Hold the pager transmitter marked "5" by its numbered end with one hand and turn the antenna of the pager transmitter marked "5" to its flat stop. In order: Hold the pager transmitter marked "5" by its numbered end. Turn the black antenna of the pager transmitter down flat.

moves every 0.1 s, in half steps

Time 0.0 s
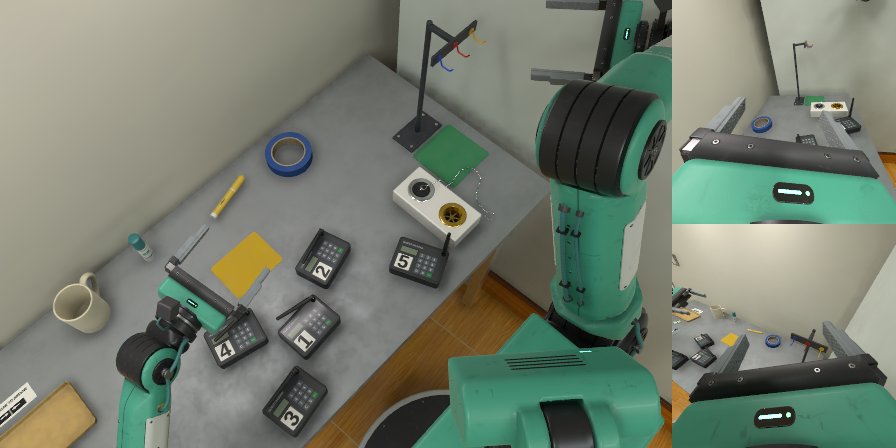C563 R566666408408519533527472592110e557620328 L446709343553506585579534448110e405760222

R503498499500500500494 L503498499
R502514488496496494500 L511510504493506506500
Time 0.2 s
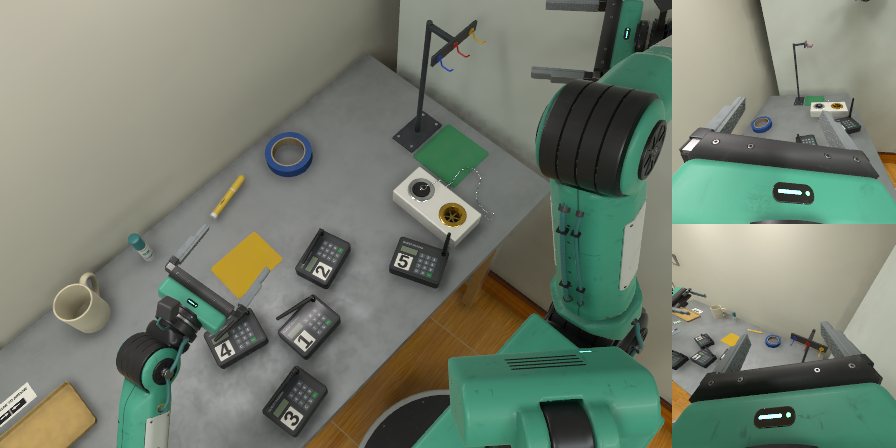C563 R566666407408519533527472592104e557620328 L446709343553507584578534448110e405760222

R503538474491492484491 L527526514486514514500
R503560463486486475500 L541542526480520520500
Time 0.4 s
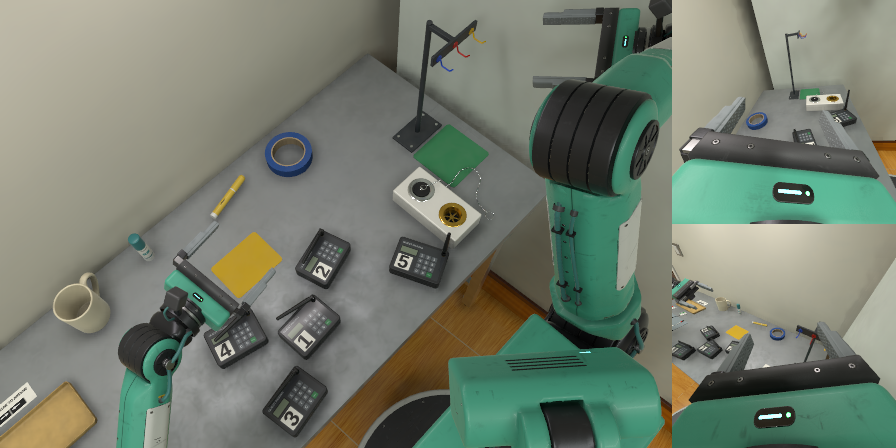C563 R567671404408527529522474594096e555620329 L449713345558516580573535441110e404758225

R501574458483480472490 L552552532476526525500
R500582453481476471500e478514524 L562560534473530526500
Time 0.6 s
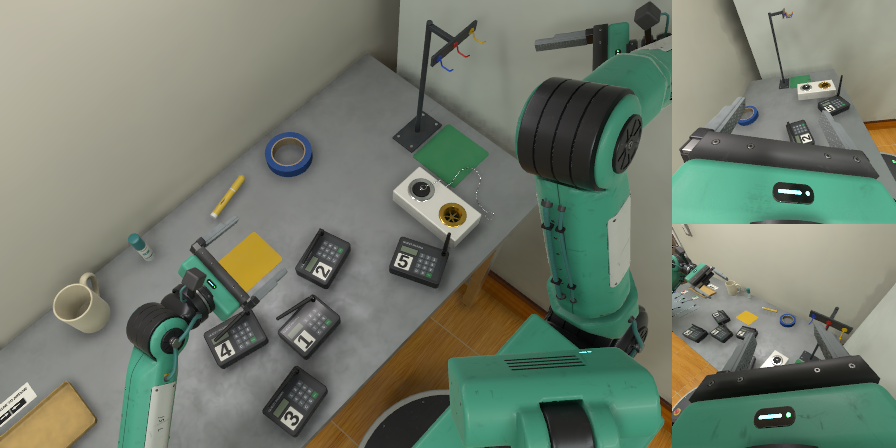C563 R566680399410539519511479597086e553622332 L455719349564529572562535430110e404756232

R498586448481474471491e476514525 L569566532471532527500
R494586447483472472500e472518528 L572568529472534528500
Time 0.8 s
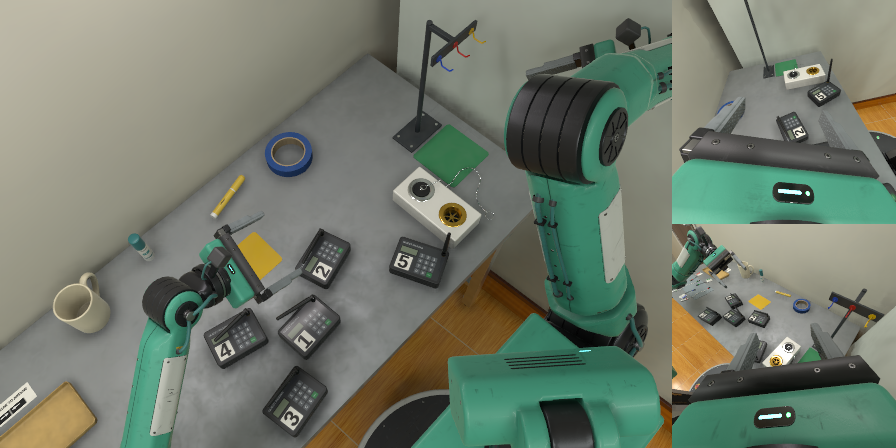C563 R566689394413549507500485599077e551623334 L463727353568543559550533420110e404753242

R491586450482468474490e469522531 L571568528473536526500
R486586452483466477500e468526533 L571568527474536524500
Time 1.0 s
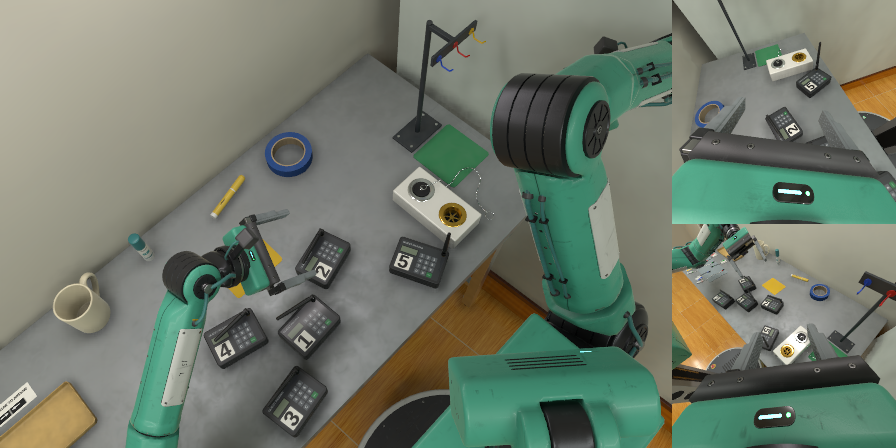C563 R564699389418557493487492599067e548625337 L471734356571554545535528411110e405750252

R483586455487466478491e465526532 L571566527478534524500
R480584456490464481500e471522527 L573566523481534523500
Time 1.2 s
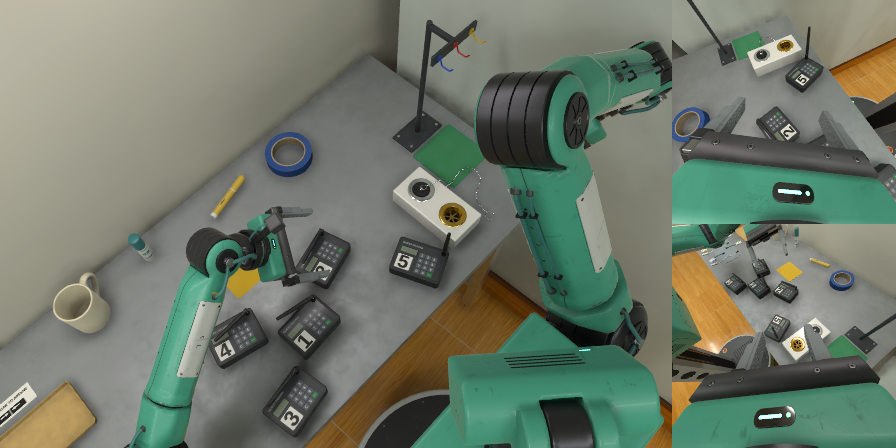C563 R562709384424562481474498596058e544628340 L478742359571564531520524405110e408748262

R477582457493462485490e491512518 L571564520482534521500
R473580462497462486500e487514517 L571562520484532520500
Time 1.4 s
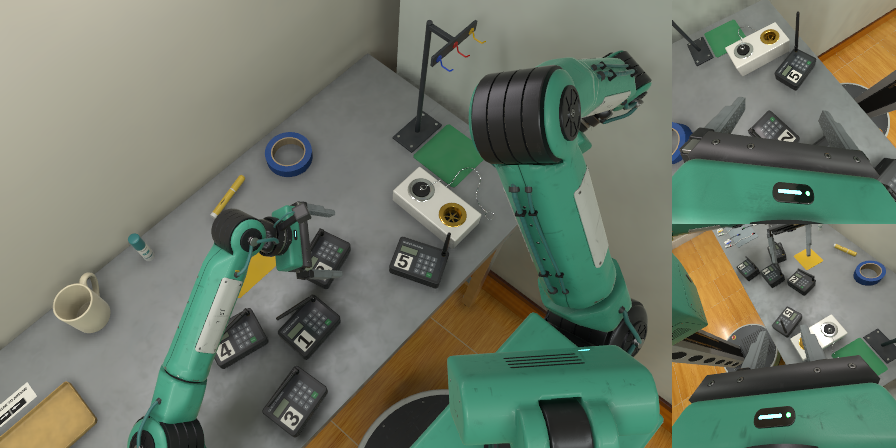C563 R559718380431565469460502592048e543629342 L486749362569571517506518402110e413746271

R469578467500460489500e466526522 L574564519484532520500
R462578469502458490500e451536522 L572564518487532519500
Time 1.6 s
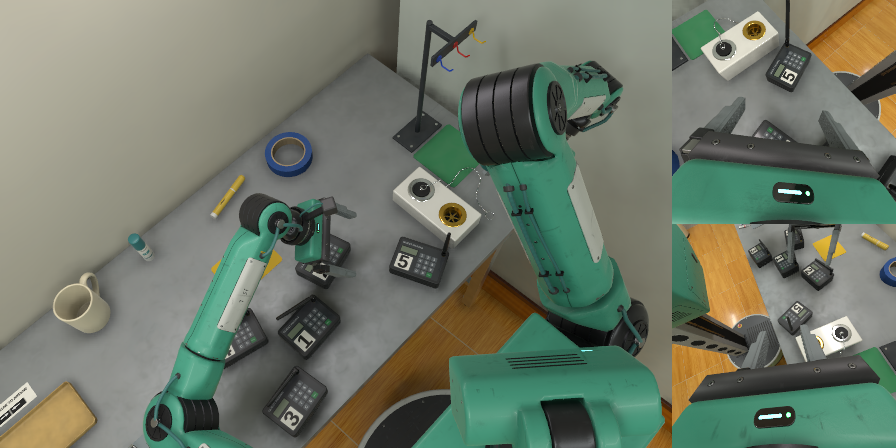C563 R556727377439568458446504584048e540631345 L495756364565576505493512401110e418745280

R459578474505458491500e447538517 L570562519489532519500
R459572478509462493500e448536508 L567558516491530518500
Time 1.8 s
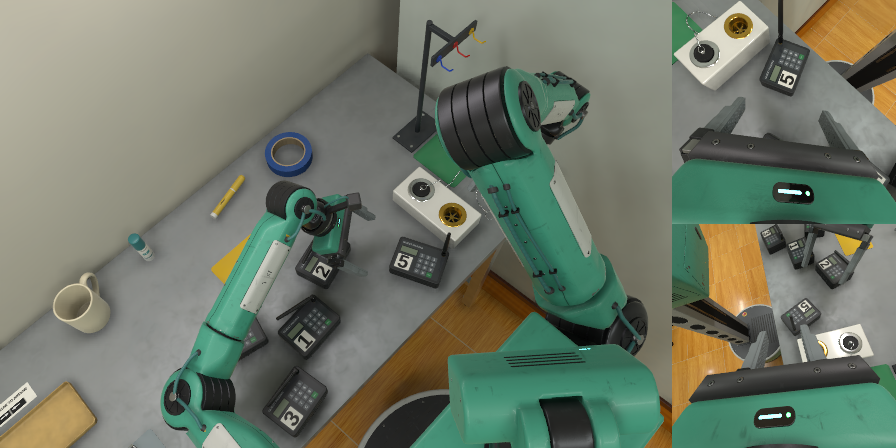C563 R551735374449571451434504575048e535635346 L502763367559580494480507402110e425744288

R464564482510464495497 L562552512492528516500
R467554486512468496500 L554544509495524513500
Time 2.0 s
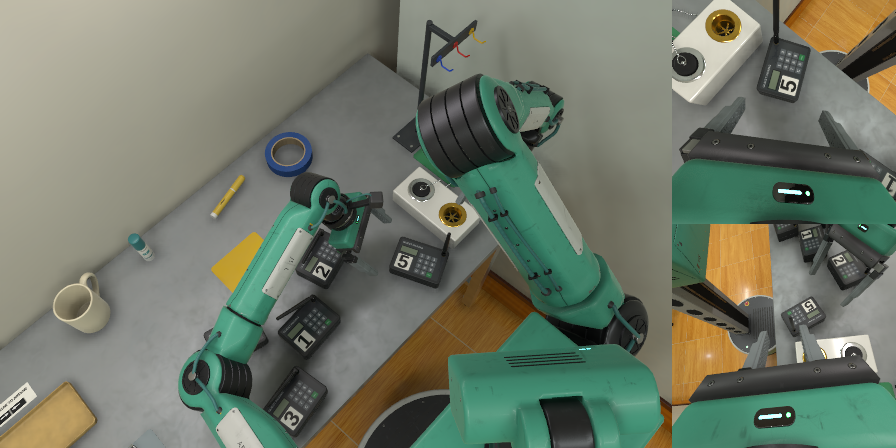C563 R547742373457573448424502565045e529639347 L509769368554583485470503405110e432743295

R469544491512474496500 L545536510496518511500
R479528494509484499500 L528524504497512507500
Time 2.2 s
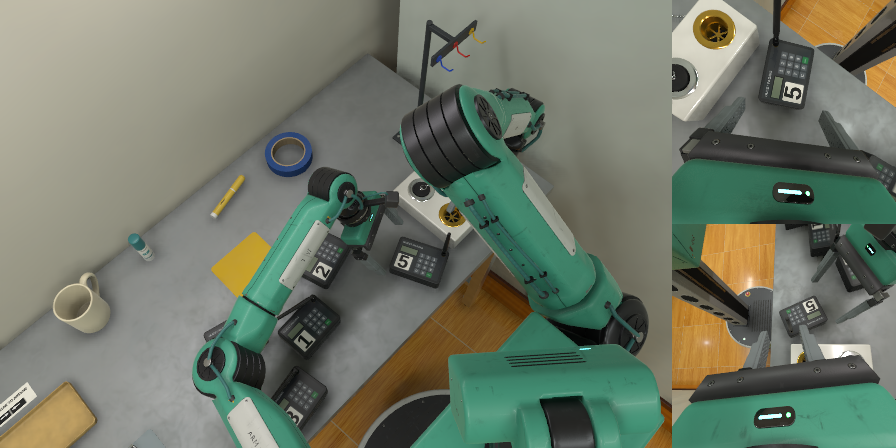C563 R544747372462576447419501559045e525642345 L513773369550585481464500407110e438742300

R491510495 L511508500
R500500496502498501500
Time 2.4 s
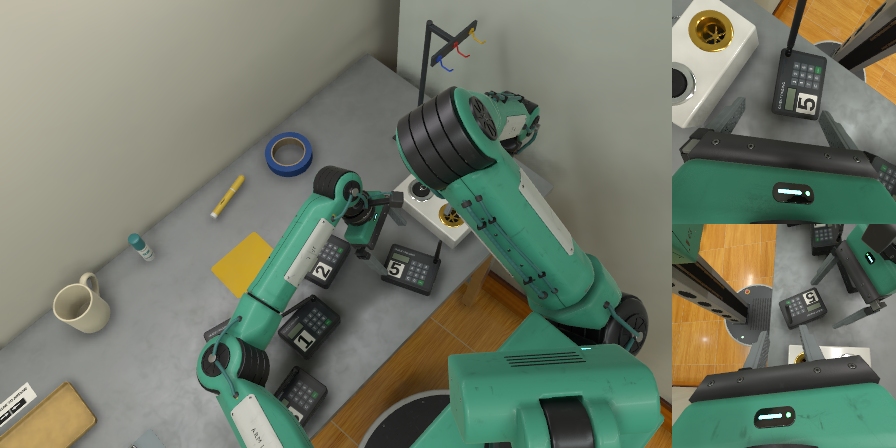C563 R543748372463576447418500558045e524643345 L514773370549585480462500407110e440742301

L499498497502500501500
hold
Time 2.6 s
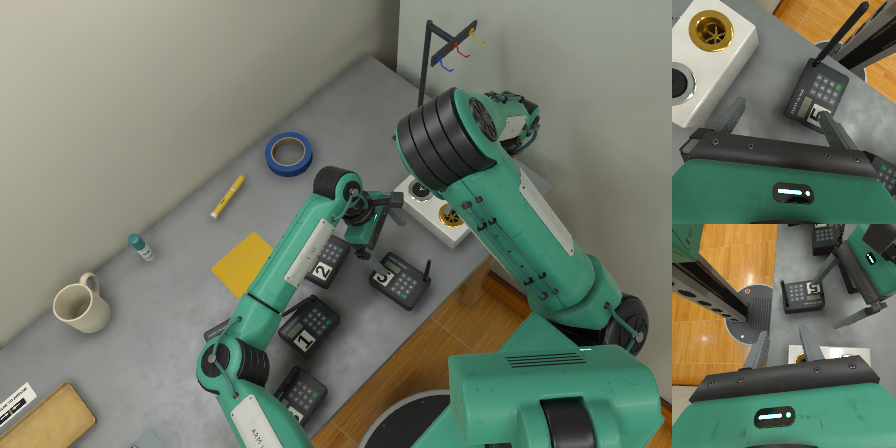C563 R543748372463576447418500557045e524643345 L514773369548585480462500407110e439742301

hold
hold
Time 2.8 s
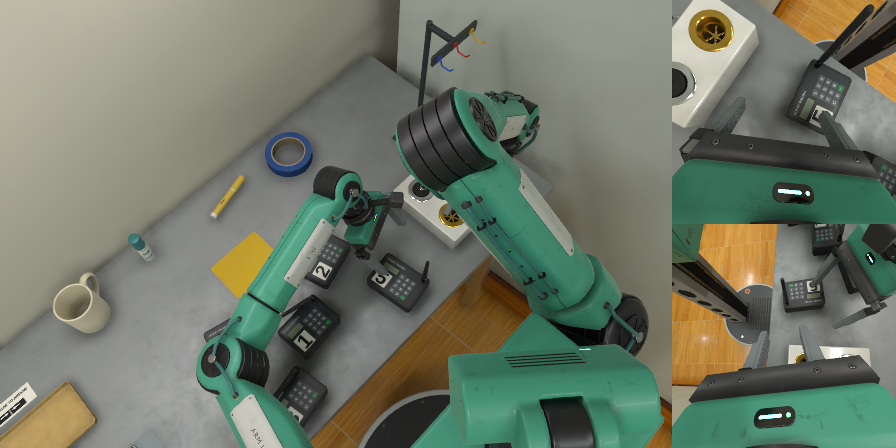C563 R543748372463576447418500557045e524643345 L514773370548585480462500407110e439742301

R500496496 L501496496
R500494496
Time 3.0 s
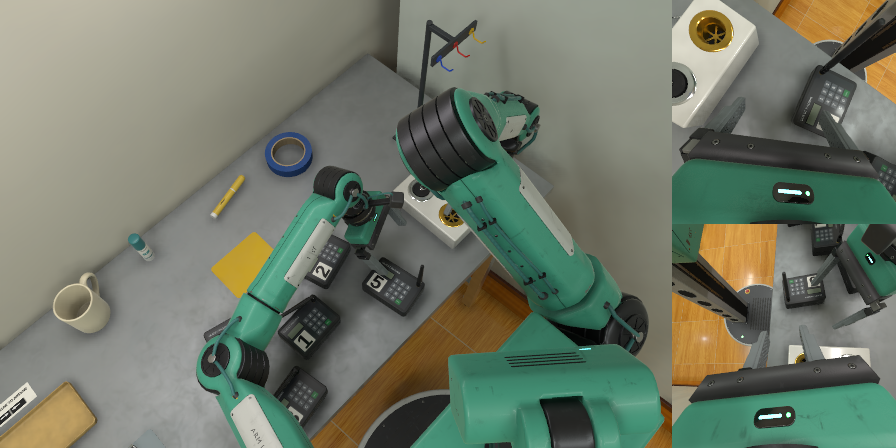C563 R543748372463576447418500557045e524643345 L514773369548585480462500407110e439742301

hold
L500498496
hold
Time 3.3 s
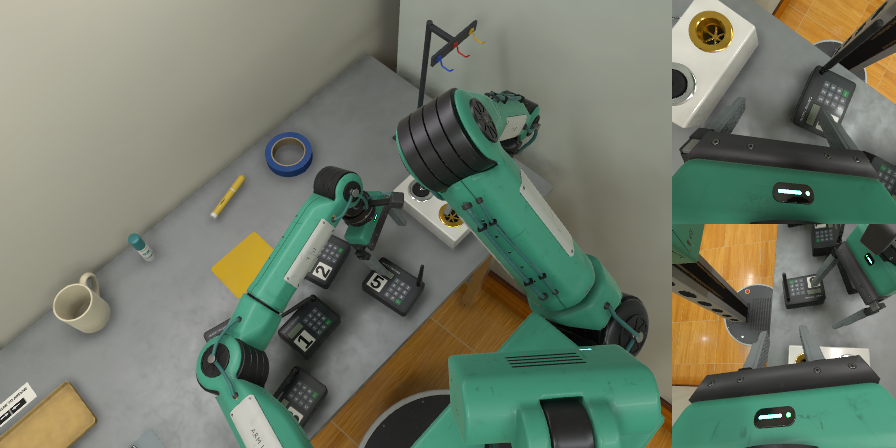C563 R543747372463576447418500557045e524642345 L514773369548585480462500407110e439742301

L498498495
L490494488500506500500
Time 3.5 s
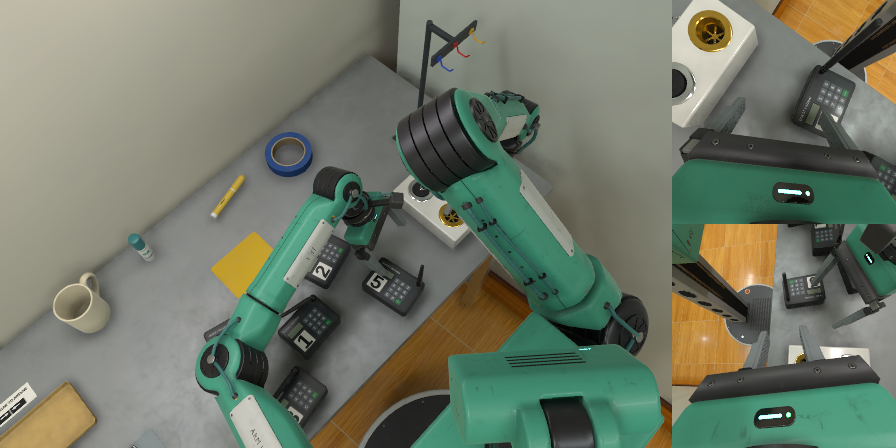C563 R543747372463576447418500557045e524642345 L513773369548585480462500408110e439742301

L478492479499514497500
L465490468499520497500
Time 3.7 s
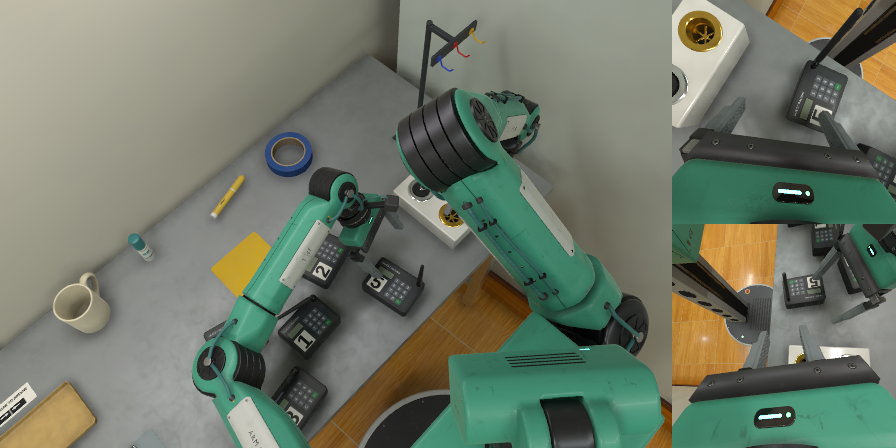C563 R543747372463576447418500557045e524642345 L511772366548585477456500410110e438742300

L459496461499524497500
L460508457499526497500
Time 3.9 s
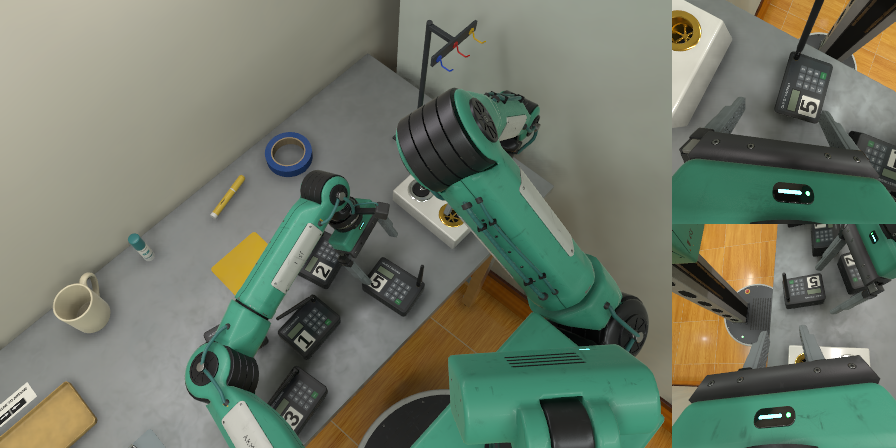C563 R543747372463576447418500557045e524642345 L506772362546584472448500415110e435742298

L471522457499524497500
L492534465498514499500
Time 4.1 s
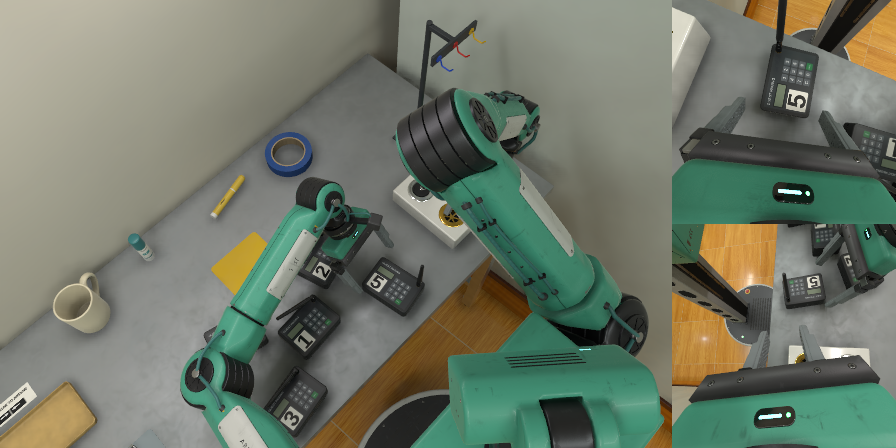C563 R543747372463576447418500557045e524642345 L503775358544584468441500419110e433743296

L514540475
L519534484
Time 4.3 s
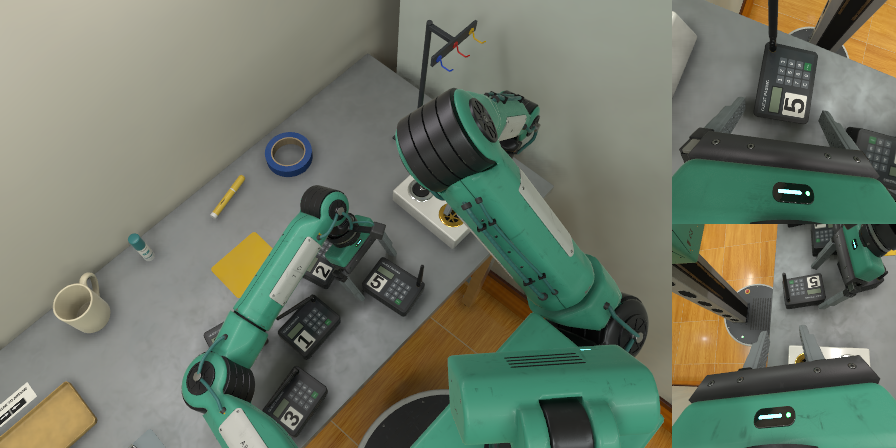C563 R543747372463576447418500557045e524642345 L505780356544584468441500420110e433746295

L513524488
hold
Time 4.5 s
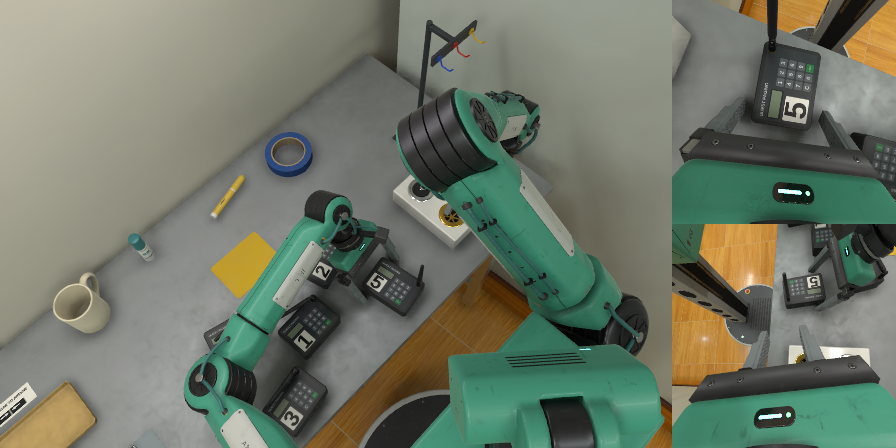C563 R543747372463576447418500557045e524642345 L506782355544584467441500419110e433748294

L501500496
L501498498500500500462
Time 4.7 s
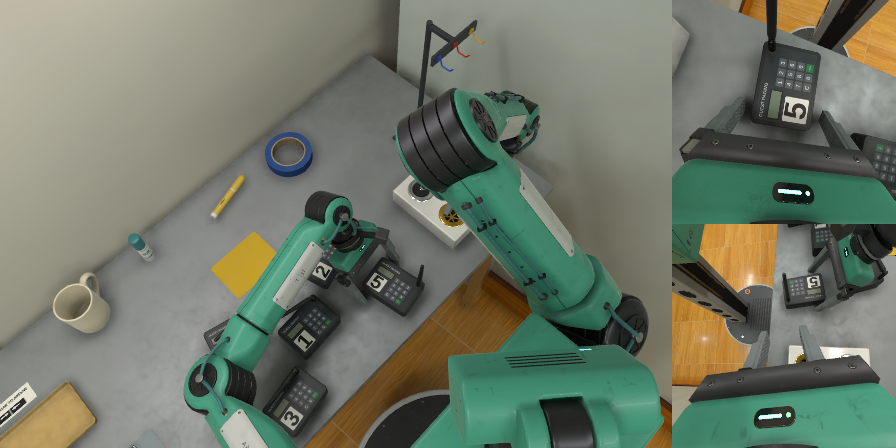C563 R543747372463576447418500557045e524642345 L506782355544584467441500419110e433748294

hold
hold
